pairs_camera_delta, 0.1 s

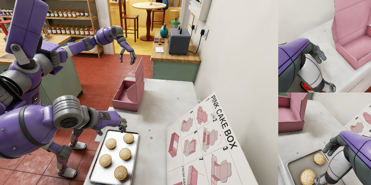R -116 147 553, -6 69 72, 89 -29 35, 63, tips 14 8 125, 21 86 125, 4 86 125, -13 86 121. L -90 -221 988, -13 93 35, -92 -24 30, 64, tips 15 -7 125, 21 -86 125, 4 -86 125, -13 -86 122. Base. Camera 593, 0 -78 -63

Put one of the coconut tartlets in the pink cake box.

R: position x=+0 y=+0 z=+0 grip=+1 thumb thumb_x=+0 thumb_y=+0 thumb_z=+0 index index_x=+0 index_y=+0 index_z=+0 middle middle_x=+0 middle_y=+1 middle_z=+1 ring ring_x=+0 ring_y=+0 ring_z=+0 | L: position x=+0 y=+0 z=+1 thumb thumb_x=+0 thumb_y=+0 thumb_z=+0 index index_x=+0 index_y=+0 index_z=+0 middle middle_x=+0 middle_y=+1 middle_z=+0 ring ring_x=+0 ring_y=+0 ring_z=+0 | base forward=+5 left=-22 turn_left=+0.0
